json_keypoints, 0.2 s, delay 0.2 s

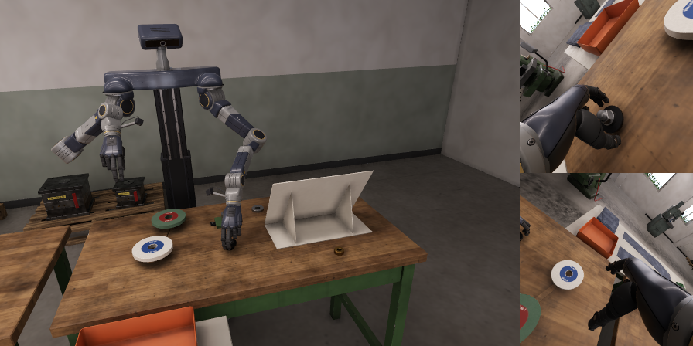R 472 -192 320, 0 0 -100, 100 0 0, 96, tips 15 -12 123, 24 105 124, 6 106 125, -10 40 66, -21 39 60. L 607 179 36, -1 0 -100, -94 35 1, 70, tips 15 -4 125, 24 -89 125, 6 -89 125, -10 -40 66, -22 -39 60. Base. Camera 1738 47 782, -90 21 -38, 24 97 -3
{"right": {"points": [472.6, -191.8, 440.0, 414.4, -191.4, 320.1, 530.4, -191.6, 319.9], "thumb": [15.0, -12.3, 123.0], "index": [23.9, 105.4, 124.4], "middle": [6.1, 106.3, 125.3], "ring": [-10.0, 40.0, 66.3], "little": [-21.0, 38.8, 60.0]}, "left": {"points": [608.2, 179.0, 155.6, 565.3, 194.5, 35.8, 649.6, 163.3, 35.3], "thumb": [14.9, -4.3, 124.5], "index": [23.8, -88.8, 125.3], "middle": [5.9, -89.5, 125.3], "ring": [-10.0, -40.1, 66.0], "little": [-21.5, -38.9, 59.7]}, "base": [0.0, 0.0, 0.000]}

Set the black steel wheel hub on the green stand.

{"right": {"points": [472.1, -191.9, 440.1, 414.0, -191.5, 320.1, 530.0, -191.7, 320.0], "thumb": [14.9, -12.0, 123.1], "index": [23.6, 105.5, 124.3], "middle": [5.4, 106.3, 125.3], "ring": [-10.1, 40.0, 66.0], "little": [-20.7, 38.9, 59.9]}, "left": {"points": [607.5, 179.6, 131.7, 565.0, 195.1, 11.8, 649.4, 164.1, 11.6], "thumb": [15.1, -4.0, 124.5], "middle": [5.9, -89.1, 125.3], "ring": [-10.1, -40.2, 66.3], "little": [-20.9, -38.9, 58.9]}, "base": [-0.2, 0.1, 0.000]}
